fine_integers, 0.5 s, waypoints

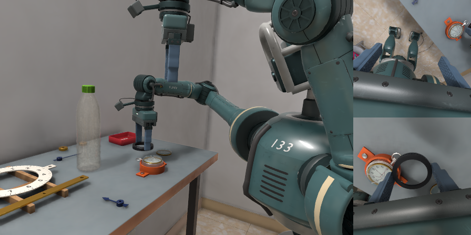R 415 -327 70, 0 0 -100, 40 -92 0, 72. L 350 -44 317, 0 0 -100, 0 -100 0, 110. Base. Camera 391 535 330, -10 -98 -18, -99 9 6
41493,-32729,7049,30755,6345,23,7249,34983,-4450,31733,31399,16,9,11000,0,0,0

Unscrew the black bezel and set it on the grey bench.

45466,-40405,5781,31235,2839,-2,6254,34979,-4438,31734,31396,14,6,11000,-32,29,-1
